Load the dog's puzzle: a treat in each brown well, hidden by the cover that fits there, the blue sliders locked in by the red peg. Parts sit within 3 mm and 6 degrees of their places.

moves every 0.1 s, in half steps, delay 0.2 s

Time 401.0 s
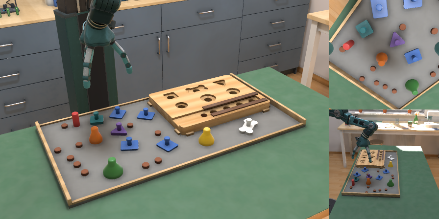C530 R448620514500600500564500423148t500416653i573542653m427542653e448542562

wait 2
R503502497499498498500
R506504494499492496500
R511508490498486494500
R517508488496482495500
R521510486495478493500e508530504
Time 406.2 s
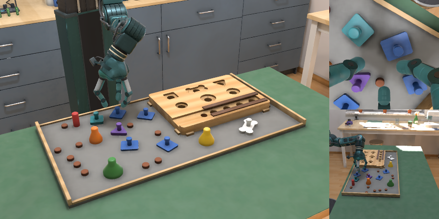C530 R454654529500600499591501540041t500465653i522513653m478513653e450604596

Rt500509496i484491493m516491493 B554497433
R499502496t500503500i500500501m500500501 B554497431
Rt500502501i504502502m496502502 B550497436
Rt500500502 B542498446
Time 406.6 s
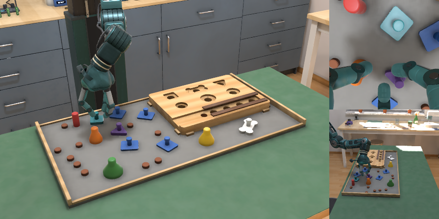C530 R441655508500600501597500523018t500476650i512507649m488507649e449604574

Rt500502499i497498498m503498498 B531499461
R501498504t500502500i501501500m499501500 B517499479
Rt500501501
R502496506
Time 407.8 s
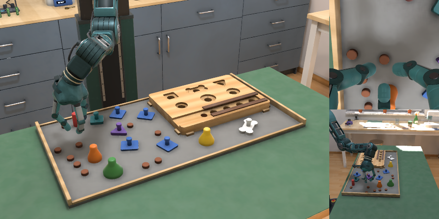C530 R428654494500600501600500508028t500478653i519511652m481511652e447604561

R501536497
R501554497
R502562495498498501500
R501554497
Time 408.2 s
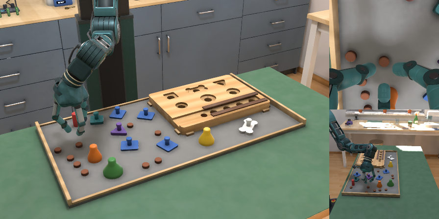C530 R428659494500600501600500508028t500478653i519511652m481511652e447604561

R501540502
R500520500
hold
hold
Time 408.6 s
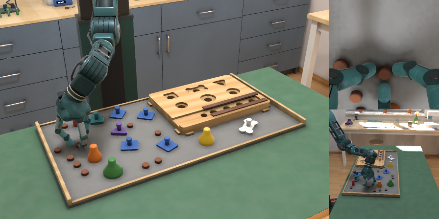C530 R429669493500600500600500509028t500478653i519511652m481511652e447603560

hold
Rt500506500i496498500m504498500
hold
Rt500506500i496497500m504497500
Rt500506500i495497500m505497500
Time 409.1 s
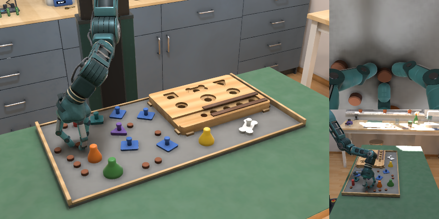C530 R429669493500600500600500509020t500483653i516510653m484509653e447603560

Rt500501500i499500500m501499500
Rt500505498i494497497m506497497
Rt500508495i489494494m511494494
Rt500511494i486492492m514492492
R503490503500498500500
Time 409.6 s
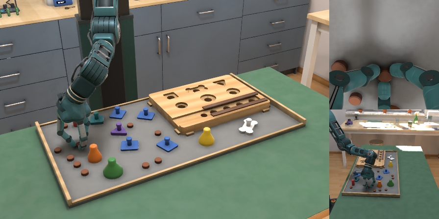C530 R429669493500600500600500509017t500485653i515509653m485509653e447603560

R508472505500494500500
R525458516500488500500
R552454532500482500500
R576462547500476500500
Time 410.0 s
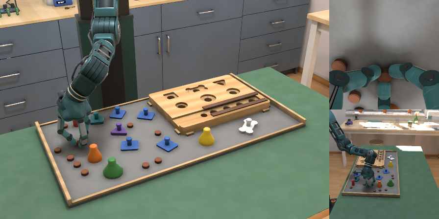C530 R430666494500600500599500512015t500486652i514508652m486508652e448605563

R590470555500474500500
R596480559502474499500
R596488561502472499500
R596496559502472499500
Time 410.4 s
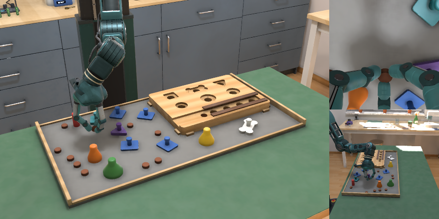C530 R446658503499600499596501528015t500486652i514508652m486508652e453611575

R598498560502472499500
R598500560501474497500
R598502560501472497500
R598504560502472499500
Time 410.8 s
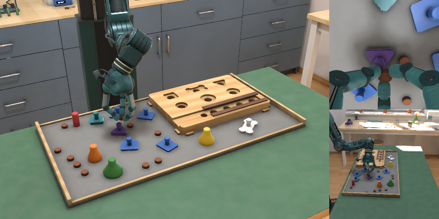C530 R468657517499600499587501549015t500486652i514508652m486508652e458614585

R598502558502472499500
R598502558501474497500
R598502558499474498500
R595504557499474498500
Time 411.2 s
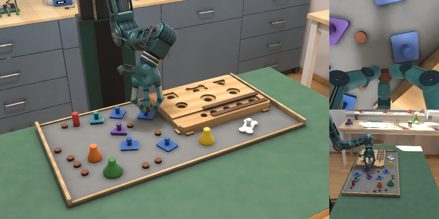C530 R486658528499600500578501563015t500486652i514508652m486508652e462615591

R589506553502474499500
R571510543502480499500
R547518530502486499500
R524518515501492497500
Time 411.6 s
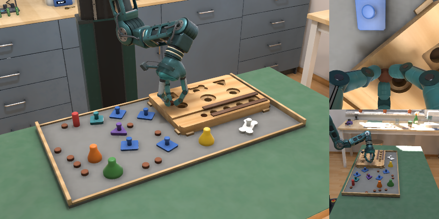C530 R505658539499600499565501576015t500486652i514508652m486508652e467615594

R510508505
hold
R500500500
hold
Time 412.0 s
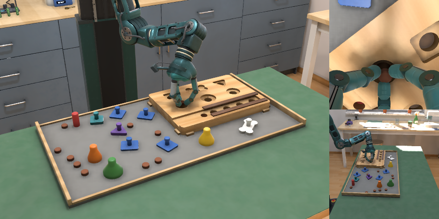C530 R510661542500600500561500579015t500486652i514508652m486508652e467615594

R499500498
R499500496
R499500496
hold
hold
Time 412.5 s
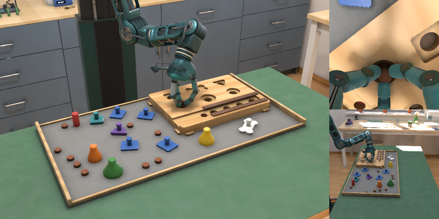C530 R509661542500600500561500579015t500486652i514508652m486508652e467615594

hold
Rt500505498i493497497m507496497
Rt500499500i499500500m501500500
Ri501500500m499500500
Rt500499500i501501500m499501500
Rt500498499i502501499m498501499
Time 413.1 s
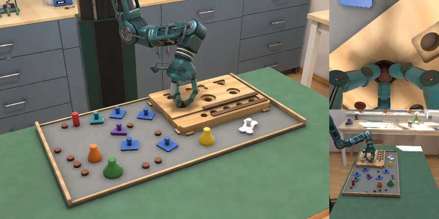C530 R509661542500600500561500579018t500484653i515509653m484509653e467615594

Rt500497499i502501499m498501499
Rt500496500i503502500m497502500
Rt500496500m498501500
R494494494
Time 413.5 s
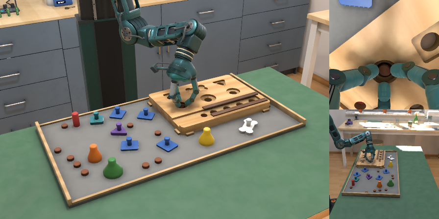C530 R509661542500600500561500579024t500481652i518510652m482510652e467615594

R482484485t500498500
R461480469
R440484451500502500500
R423488439
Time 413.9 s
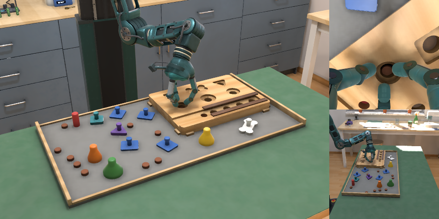C530 R506659539500600500561500579028t500478652i519511652m481511652e466615593

R414490431501502502500
R411492430
R411492430498504501500
R411492430
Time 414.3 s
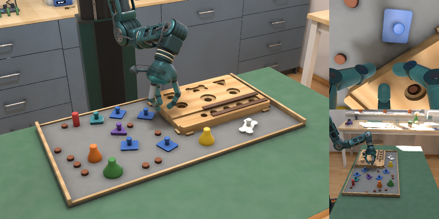C530 R489657525500600501562499578028t500478652i519511652m481511652e461615590

R410492428
R411492430499502503500
R411492430498504501500
R411492430
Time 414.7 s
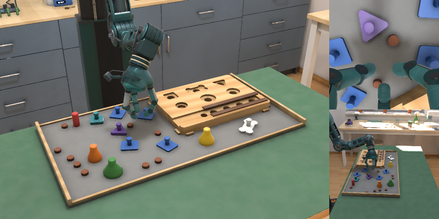C530 R470655511500600500564500577028t500478652i519511652m481511652e457614583

R411492430498502501500
R411492430499502503500
R411494430501504502500
R411498430
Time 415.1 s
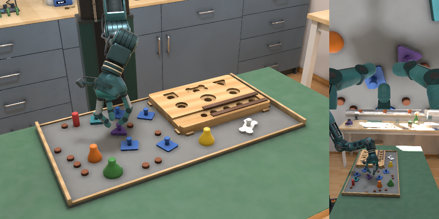C530 R452653496500600500565500576028t500478652i519511652m481511652e453610573

R411506430498502501500
R417520434498502501500
R426536442498502501500
R447544458498502501500
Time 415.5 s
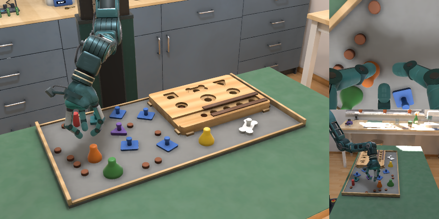C530 R432656481500600501567499575028t500478652i519511652m481511652e446603560

R472546476
R490534491
R499516498
hold
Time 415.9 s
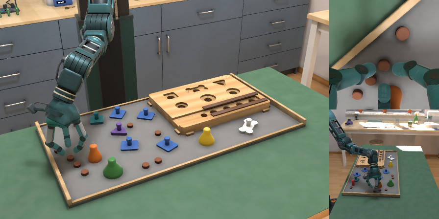C530 R426664476500600501567499574028t500478652i519511652m481511652e443599554

hold
hold
R500512500
R503524501
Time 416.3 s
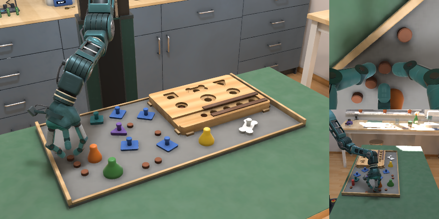C530 R426664476500600500567500574028t500478652i519511652m481511652e443599554

R503528501
R503524501
R500514500
hold
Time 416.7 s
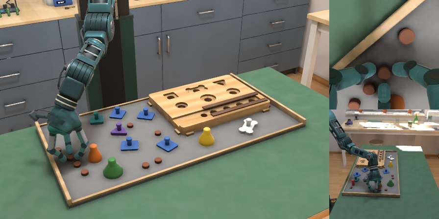C530 R426669476500600500567500574028t500478652i519511652m481511652e443598554

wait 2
Rt500504500i496498500m503498500
hold
Rt500504500i496498500m503498500
Rt500504500i496498500m504498500
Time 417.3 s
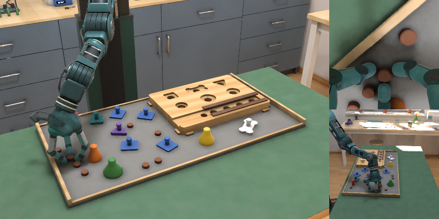C530 R426669476500600500567500574024t500480652i518510652m482510652e443598554

Rt500504500i496498500
Rt500499500i499500500m500500501
Rt500503498i495497497m505497497
Rt500508496i490494494m510494494
Rt500511495i487492492m513492492
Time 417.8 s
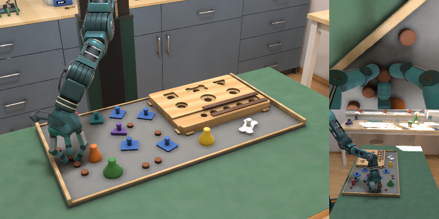C530 R426669476500600500567500574019t500482652i515509653m485509653e443598554

Ri488493493
R500490500t500509496
R501470502
R513450512500496500500
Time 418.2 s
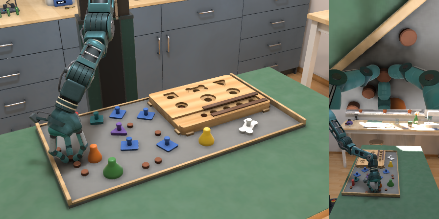C530 R426670476500600500567500574015t500484651i514508651m486508651e443598554

R530438530500492500500
R552446549500490500500
R569468567500488500500
R579488578502488499500
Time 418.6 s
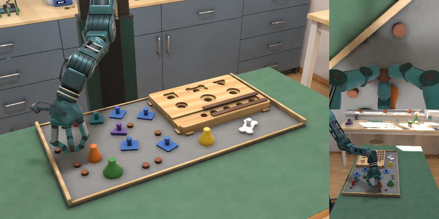C530 R432658482500600499564501577015t500484652i514508651m486508651e445604561

R582498581502488499500
R582502581502488499500
R582504581502488499500
R582504579502488499500
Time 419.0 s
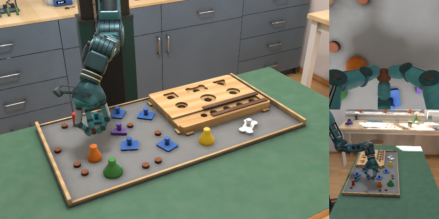C530 R446656496500600499558501582015t500484652i514508651m486508651e451612577

R583502578502488499500
R582502581502488499500
R582502581502488499500
R582504579502488499500
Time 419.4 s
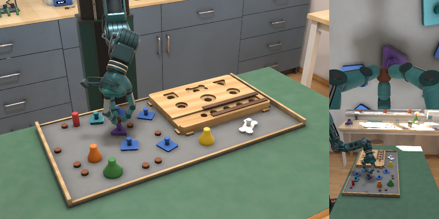C530 R463657512500600500551501586015t500484652i514508651m486508651e453616590

R582502579501488497500
R582502579501490497500
R582502579502490499500
R581502577502488499500
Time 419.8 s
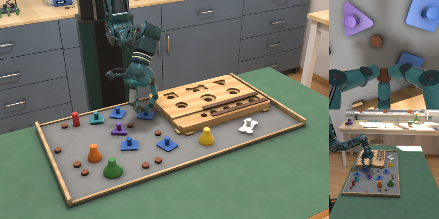C530 R480657529500600499543500590015t500484652i514508651m486508651e454618599

R582504579502488499500
R582504581502488499500
R582502579502488499500
R583502578502488499500
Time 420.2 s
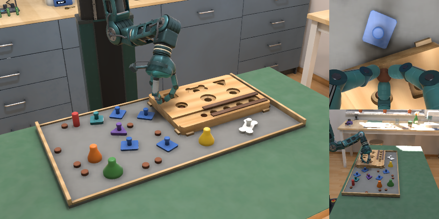C530 R497658545500600500536501593015t500484652i514508651m486508651e455618603

R583502578501488497500
R580504575502488499500
R574504571502490499500
R561510557502492499500
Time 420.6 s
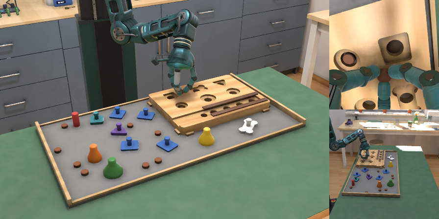C530 R513658561500600499527501596015t500484652i514508651m486508651e461617604

R541516538502494499500
R522516520502496499500
R509510507
hold
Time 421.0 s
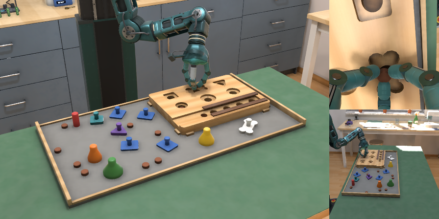C530 R524661572499600500522500597015t500484652i514508651m486508651e466616604

hold
hold
Rt500505498i495496497m506496497
Rt500500501i499500500m501500500
Rt500499500i501500500m499500500
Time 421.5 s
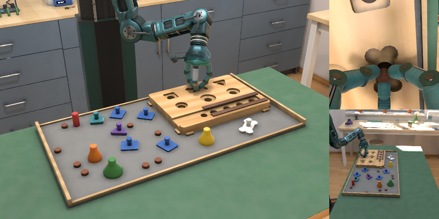C530 R525661572500600500522500598016t500484652i514508651m486508651e466616604

Rt500499500i501501500m499501500
Rt500498499i502501499m498501499
Rt500498499
hold
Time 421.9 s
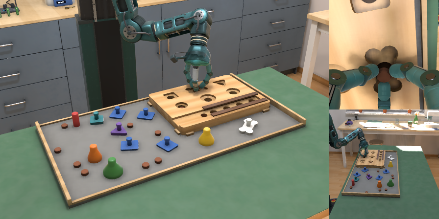C530 R525661572500600500522500598020t500482652i516509652m484509652e466616604

Rt500498500i502501500m499501500
R490494497t500498501i502501501m498501501
R477484489500504500500t500498501i502501501
R454480478500510500500
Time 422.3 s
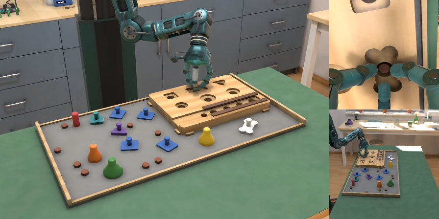C530 R525661572500600500522500598024t500479652i517510651m483510651e466616604

R428484466500514500500i501501501
R406492457500518500500
R396494452500520500500
R396496452498520501500
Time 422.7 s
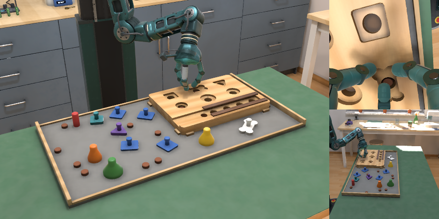C530 R511658566500600500531500595027t500478652i519511652m482511652e457618605

R396496452498520501500
R395496451498518501500
R393496451499518503500
R395496451499520503500
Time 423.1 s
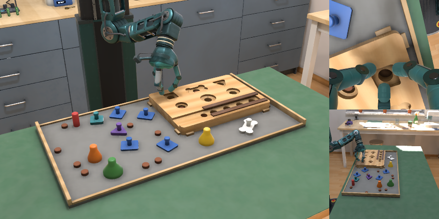C530 R489657556501600500544499590027t500478652i519511653m482511652e446618610

R395496451499520503500
R395496451498520501500
R395494451498520501500
R395494451499520503500
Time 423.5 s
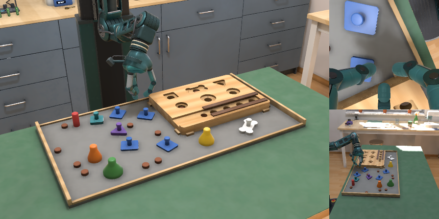C530 R467656546501600500556499583027t500478652i519511653m482511652e444618614

R394496449499518503500
R394496449499518503500
R394496449499520503500
R393494449499520503500
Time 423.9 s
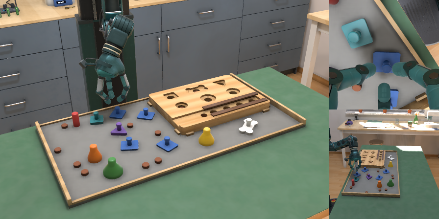C530 R446655536501600500567499574027t500478652i519511653m482511652e447618611

R394494449499520503500
R397496450499518503500
R402498452499518503500
R420504461501516502500
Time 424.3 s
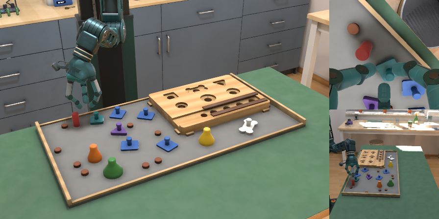C530 R424654527501600500577499564027t500478652i519511653m482511652e446618600

R446512473501512502500
R471514483
R489508493
R499500498498500501500
